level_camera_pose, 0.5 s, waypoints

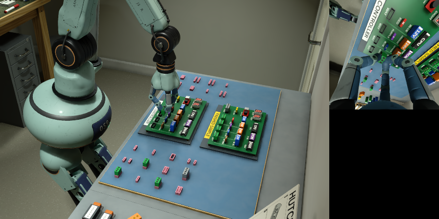R 7 727 1072, 0 100 -3, 95 -1 -31, 6, tips 0 -15 145, 5 7 143, -4 7 143. Base. Camera 1684, 0 56 83, 100 -1 0
R502682518500600497595499469006t500500500i500500500m500500500 B500500500

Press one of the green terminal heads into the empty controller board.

R499689532500600498595499470039t500534474i467477462m532477464
